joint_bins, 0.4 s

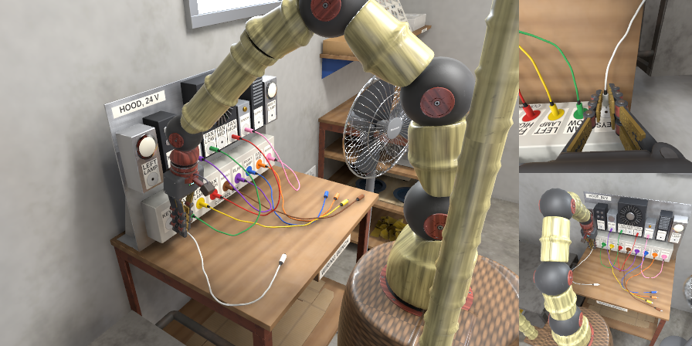R joints -14 10 31 94 -4 34 18, 610 136 87, 19 1 -98, 1 100 1, 11. Torso joints 171. Camera -63 692 679, 53 -71 -47, -81 -58 -4

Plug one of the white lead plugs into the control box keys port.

129 131 127 124 128 130 127 0 128
